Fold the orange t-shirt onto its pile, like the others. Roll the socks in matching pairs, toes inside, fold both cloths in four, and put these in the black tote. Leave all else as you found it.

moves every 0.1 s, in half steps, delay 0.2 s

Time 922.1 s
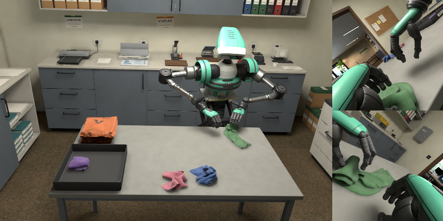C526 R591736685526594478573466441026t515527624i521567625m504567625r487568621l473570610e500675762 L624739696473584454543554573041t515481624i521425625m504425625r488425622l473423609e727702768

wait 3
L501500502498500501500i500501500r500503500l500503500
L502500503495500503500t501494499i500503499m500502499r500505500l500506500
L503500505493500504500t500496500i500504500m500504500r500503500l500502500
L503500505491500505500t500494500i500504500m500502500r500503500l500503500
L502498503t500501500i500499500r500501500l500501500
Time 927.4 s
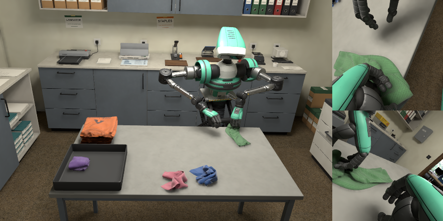C526 R591736685527594478573466441026t515527624i521567625m504567625r487568621l473570610e500675762 L631743707519593532547463580031t515475624i521430625m504429626r487430622l472428609e710677748

L509502518493500504500t500502500i500497500m500497500r500498500l500498500
L510504513485500509500i500498500
L509504511478500514500t501504500i500497500m500496500r500497500l500497500
L507504512474500516500m500496500
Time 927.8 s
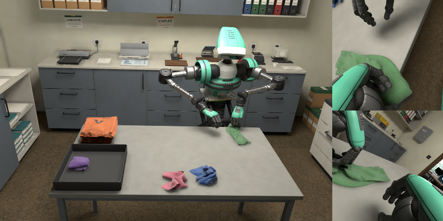C526 R591736685527594478573466441026t515527624i521567625m504567625r487568621l473570610e500675762 L633743710517594529548467581033t514476624i521429625m504429626r487429622l472427609e714677750

L505506511476500515500t500504500i500496500m500495500r500496500l500496500e536506527
L505506509478500514500m500495500
L505506509480500513500t500504500i500496500m500494500r500496500l500495500
L504506510481500511500m500495500
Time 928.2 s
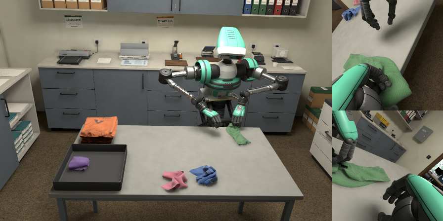C526 R591736685527594478573466441026t515527624i521567625m504567625r487568621l473570610e500675762 L634744712507599512550486585040t515480624i521426625m504425625r487425622l472424609e723679756

L505506509483500510500t500505500i500496500m500494500r500496500l500496500
L505506509485500509500m500494500l500497500
L504508507483500510500m500496500
L502508503478500511500
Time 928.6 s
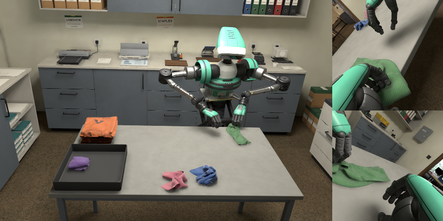C526 R591736685527594478573466441026t515527624i521567625m504567625r487568621l473570610e500675762 L635745713498600497551503586049t515484624i521421625m504419625r487421622l472419609e728682762

L502510503473500514500m500500501
L502510503473500517500m500501501
L502510503473500517500t500501500r500499500
L501512502473500517500m500501500
